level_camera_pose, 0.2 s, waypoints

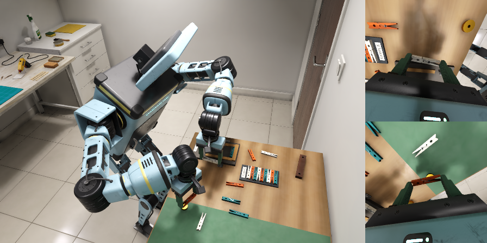R -32 843 611, 0 100 0, -69 0 -73, 72. L 68 847 810, 0 100 0, -90 0 43, 72. Base. Camera 913, -4 62 79, 100 6 0
R492711403500600500431500427072 L517712453500600500410500543072 B500500500

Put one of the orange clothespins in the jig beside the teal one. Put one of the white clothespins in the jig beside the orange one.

R494711406500600500432500427067 L512710461500600500434500576066
